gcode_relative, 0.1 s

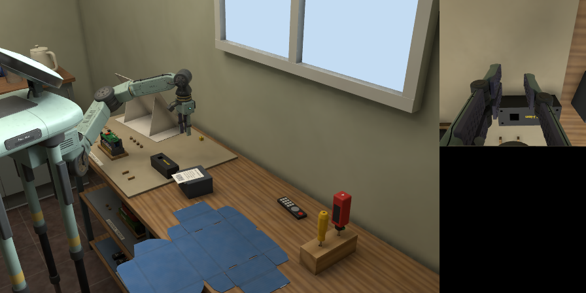R 725 -167 154, -1 0 -100, -30 -95 0, 29. Base. Camera -564 -1427 980, 69 57 -45, 62 -78 -3

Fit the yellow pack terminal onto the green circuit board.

M100 (base) 2.3 -10.6 0.0
